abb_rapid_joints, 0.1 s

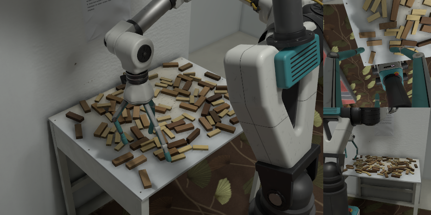R joints 116 16 -112 107 -83 69 41, 436 60 109, -7 1 -100, -68 -73 4, 145, tips 0 -49 200, 43 25 200, -119 69 177. Torso joints 142. Base. Camera -222 681 881, 55 -59 -59, -73 -69 1
MoveAbsJ [116.0,15.5,-112.0,107.2,-83.1,68.5,41.0], vmax, fine, tool0;
g_MoveTo 145.0;
Set_thumb [0.0,-49.4,199.7];
Set_index [42.9,24.7,199.9];
Set_middle [-119.3,69.3,177.0];
Set_torso [141.8];
Set_base [0.0,0.0,0.0];

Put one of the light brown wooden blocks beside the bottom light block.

MoveAbsJ [114.2,13.9,-112.5,105.1,-84.5,67.6,35.0], vmax, fine, tool0;
g_MoveTo 144.7;
Set_thumb [0.0,-49.2,199.7];
Set_index [42.9,25.1,199.7];
Set_middle [-119.0,69.3,177.1];
